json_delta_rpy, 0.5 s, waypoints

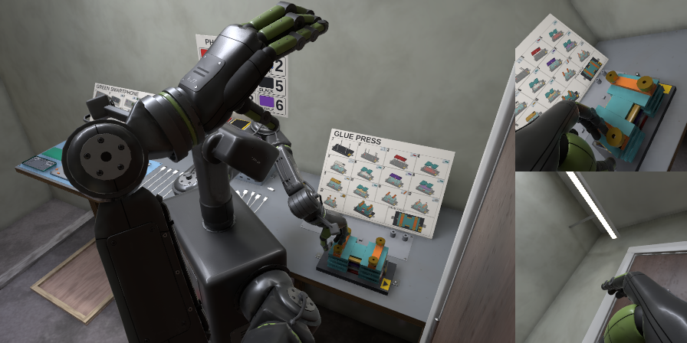R 55 -197 771, 91 15 -39, 39 4 92, 96, tips 15 -12 123, 21 106 124, 4 106 125, -13 107 122, -28 104 102. L 384 63 110, 0 0 -100, -100 -7 0, 32, tips 15 -23 124, 24 -70 125, 6 -70 125, -10 -40 67, -22 -39 60. Base. Camera -173 -555 920, 38 74 -55, 87 -49 -4

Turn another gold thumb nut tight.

{"right": {"position": {"x": 1.7, "y": -3.9, "z": -0.5}, "rotation": {"roll": 0.1, "pitch": 0.0, "yaw": 0.0}, "thumb": {"thumb_x": -0.1, "thumb_y": 0.0, "thumb_z": 0.0}}, "left": {"position": {"x": 8.8, "y": -44.9, "z": -1.3}, "rotation": {"roll": 0.1, "pitch": 0.1, "yaw": 0.0}, "grip": 0.31, "thumb": {"thumb_x": -0.7, "thumb_y": -1.6, "thumb_z": -0.5}, "index": {"index_x": -0.3, "index_y": 1.3, "index_z": -0.2}, "middle": {"middle_x": 0.1, "middle_y": -0.4, "middle_z": 0.5}, "ring": {"ring_x": 0.0, "ring_y": 0.0, "ring_z": 0.1}, "little": {"little_x": 0.2, "little_y": 0.0, "little_z": 0.1}}, "base": {"forward": 0.2, "left": 0.3, "turn_left": 0.0}}
